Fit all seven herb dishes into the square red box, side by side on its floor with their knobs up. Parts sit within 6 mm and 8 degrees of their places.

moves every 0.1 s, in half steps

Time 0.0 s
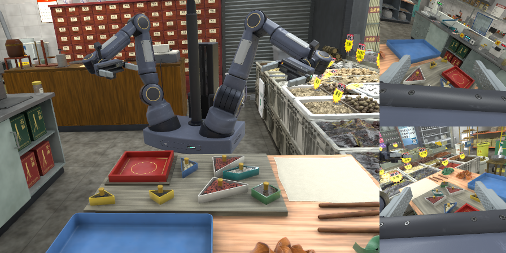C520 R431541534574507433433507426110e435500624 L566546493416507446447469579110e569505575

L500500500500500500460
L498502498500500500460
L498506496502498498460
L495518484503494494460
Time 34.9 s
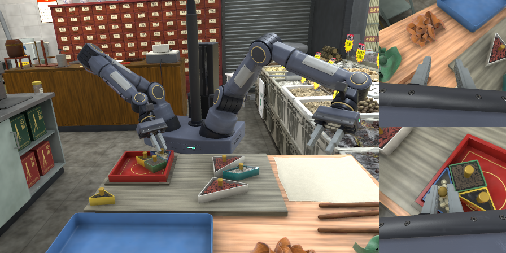C520 R465615504541568439416500445015e387529574 L579584426438559448436500577040e562525508

hold
hold
hold
hold
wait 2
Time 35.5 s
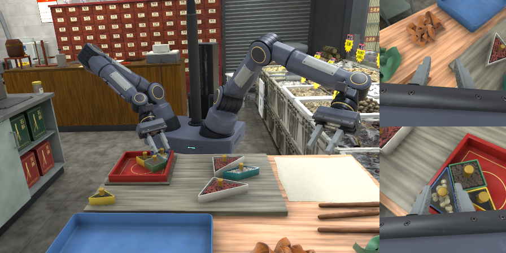C520 R465615504541568439416500445040e387529574 L579584426438559448436500577040e562525508

R500490502
R500478502
R508464501
R520456498
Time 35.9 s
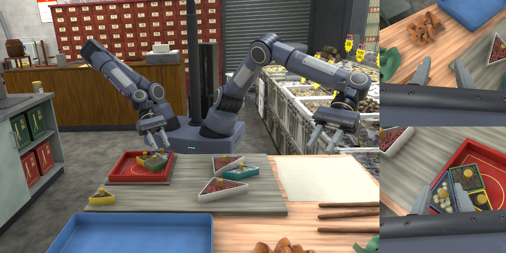C520 R465611504541568439416500445040e391524577 L579584426438559448436500577040e562525508

R547466490500496500500
R571482483498494498500
R592492477498494498500
R600498477498494500500
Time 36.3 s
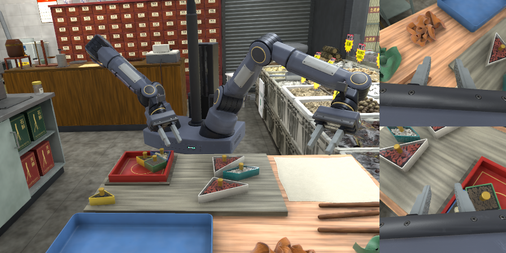C520 R480606500543567440418501442040e400521568 L579585426438559448436500577040e562525508

R606498476498492500500e552528413
R606498476500492498500
R604498476498492498500
R604500476498492498500
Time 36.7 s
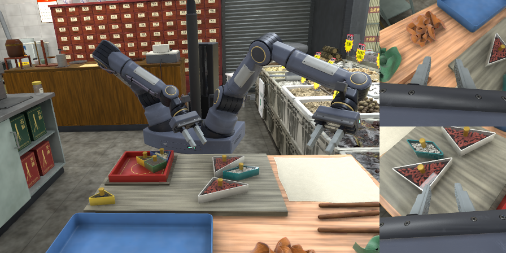C520 R504606494547567442422500437040e413527551 L579584426438559448436500577040e562525508

R591504480498494498500
R579510483498496498500
R549510489
R524508496500498500500
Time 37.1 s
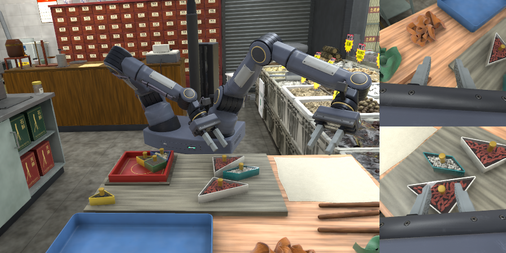C520 R520609489549566443424500435040e425532541 L579585426438559448436500577040e562525509

R508502499
hold
hold
R500508500
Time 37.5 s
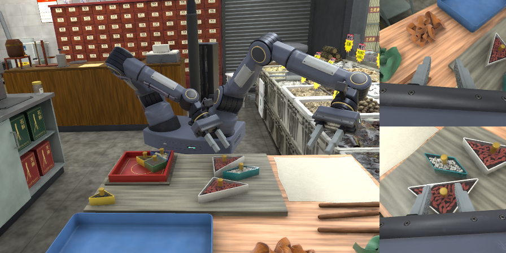C520 R522609489549566444425500434040e426532541 L579584426438559448436500577040e562525509

R504518498
R505526493
R505526493
R506522495
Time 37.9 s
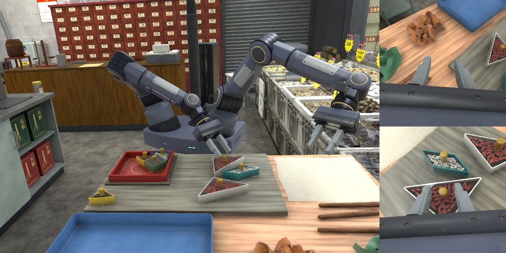C520 R523614487549566444425500434040e428537537 L579585426438559448436500577040e562525509

R504516498498500498460
R502510500
R500504502500500500500
hold
